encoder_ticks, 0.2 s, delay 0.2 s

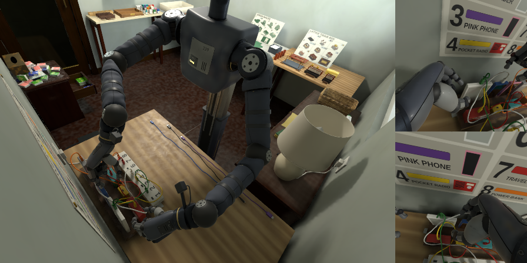R joints 71 4 -82 68 44 -65 95, 636 112 253, -4 43 -90, 95 -26 -16, 24, tips 15 20 124, 15 75 126, 6 43 74, -10 41 66, -21 39 59. L joints 24 35 -12 74 85 -52 3, 622 266 212, 5 -76 -64, -100 -3 -4, 17, tips 15 -24 124, 15 -69 125, 7 -43 74, -10 -40 66, -21 -39 60. Torso joints 886. Base. Camera 708 497 856, -56 -42 -72, -69 71 12
2859,2089,1114,2825,2546,1308,3124,24,15,20,124,15,75,126,6,43,74,-10,41,66,-21,39,59,2318,2451,1909,2895,3015,1454,2088,17,15,-24,124,15,-69,125,7,-43,74,-10,-40,66,-21,-39,60,886,0,0,2048

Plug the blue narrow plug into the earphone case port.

2859,2089,1114,2825,2546,1308,3124,71,15,-12,124,15,105,124,6,43,73,-10,41,66,-21,39,59,2319,2451,1908,2895,3015,1454,2087,17,15,-25,124,15,-69,125,7,-44,73,-10,-40,66,-21,-39,59,886,0,0,2048
